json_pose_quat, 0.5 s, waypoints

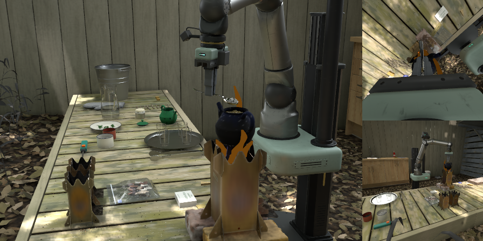R 403 346 458, 4 -4 -100, -65 -76 0, 6. Base. Camera 664 1379 679, -16 -95 -28, -98 18 -2
{"arm": {"position": [0.403, 0.346, 0.458], "rotation": [0.010, 0.938, -0.345, 0.026], "gripper": 0.006}, "base": [0.000, 0.000, 0.000]}

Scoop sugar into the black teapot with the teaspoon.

{"arm": {"position": [0.394, 0.354, 0.472], "rotation": [0.071, 0.919, -0.338, 0.190], "gripper": 0.000}}
